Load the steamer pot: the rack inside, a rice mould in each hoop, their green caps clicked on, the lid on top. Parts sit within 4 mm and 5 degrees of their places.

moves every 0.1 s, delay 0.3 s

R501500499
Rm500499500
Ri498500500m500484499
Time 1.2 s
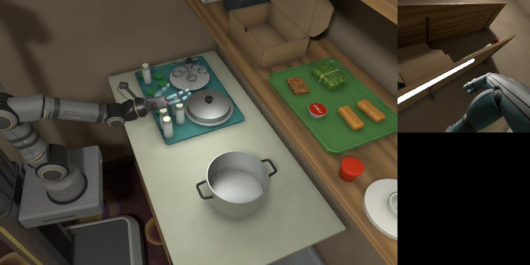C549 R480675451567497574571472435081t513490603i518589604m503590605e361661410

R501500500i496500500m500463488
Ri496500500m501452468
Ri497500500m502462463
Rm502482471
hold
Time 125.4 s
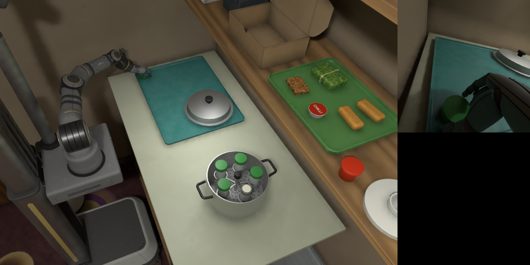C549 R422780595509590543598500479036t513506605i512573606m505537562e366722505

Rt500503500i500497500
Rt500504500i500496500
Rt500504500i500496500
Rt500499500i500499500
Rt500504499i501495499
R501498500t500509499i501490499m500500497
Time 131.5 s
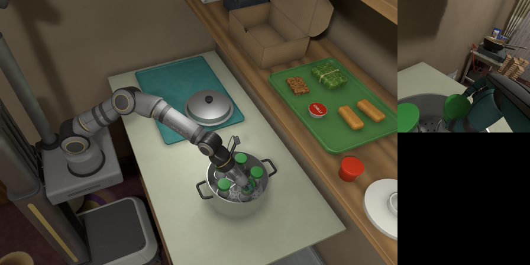C549 R540743404539590521546500411027t513512604i512566605m505538553e438688451

R499506501
R498512501500500499500
R499516501
R500516500t501511499i501489499
R500512500t500504500i500496500
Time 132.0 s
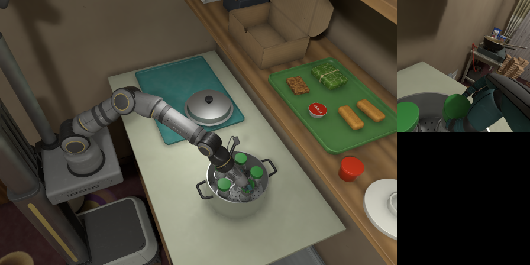C549 R540743404539590521546500411027t513512604i512566605m505538553e438688451

R500507500t500499500i500501500
Rt500499500i500501500
Rt500498500i500502500
Rt500498500i500502500
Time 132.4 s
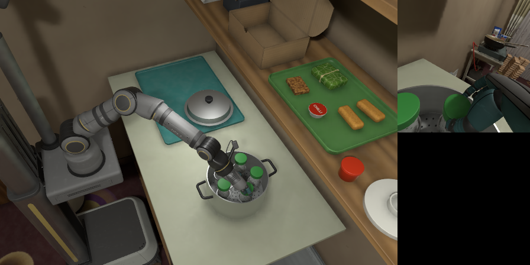C549 R540749404540589521546500411028t513512605i512566606m505538553e439689451

Rt500494500i500506500m500500501
Rt500493500i500507500m500499505
Rt500495500m500500505
R500499500m500500505
R500493500m500500505
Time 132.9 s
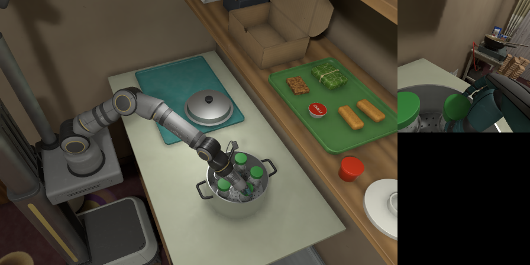C549 R540750404540589521546500411035t513507605i512571606m505538553e439689451

R500485500t500502500i500499500m500499505
R498479502t500508500i500493500
R497478504t500511500i500490500
R494480508t500510500i500490500
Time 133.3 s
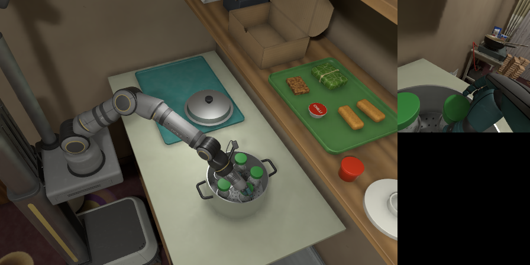C549 R539748404540589521546500411040t513504605i512575606m505537560e439689451

R492482510500501501500t500509500i500489500
R489484513t500508500i500487500
R488487514500501501500t500509500i501486500e489492517
R487490516499502501500t500510500i500493500e489492518
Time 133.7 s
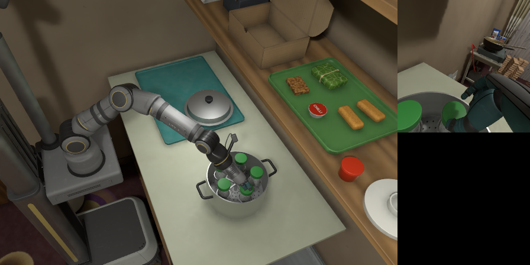C549 R538741406540589521546500411025t513514605i512566606m505536563e436686452

R487493517t500501499i500496499e488493518
R486495518499502501500t500506499i501492498m500500499
R486497517500502502500t500503500i500498500m500501500
R486497518500502502500t500502499i500497499
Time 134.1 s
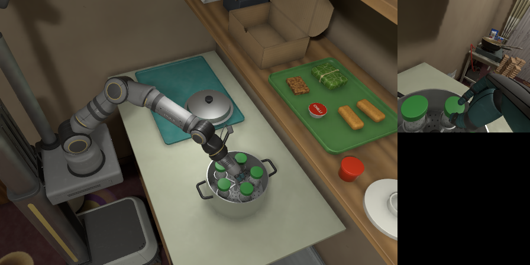C549 R534737410539590520545500411010t513522605i513553606m505536563e432682457

R486499517500502502500t501507498i501494498m500500498
R486500518500502501500t500501500i500501500m500499500
R486501518499502501500t500504499i500497499m500500499
R486503517499502501500t500507498i501494498m500500498
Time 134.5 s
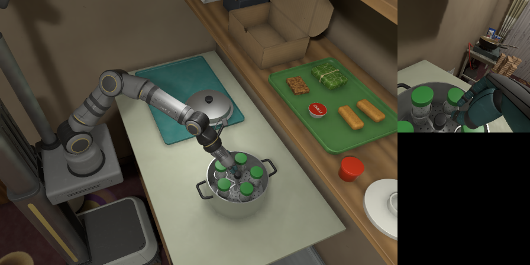C549 R528735417538591518542500409004t513527604i513549605m505537562e427680463

R486506516t501511496i502490496m500500497
R488510515500501501500t501509497
R489513514500501501500t500495502i499508502m500500502
R492517511500501501500m500500502
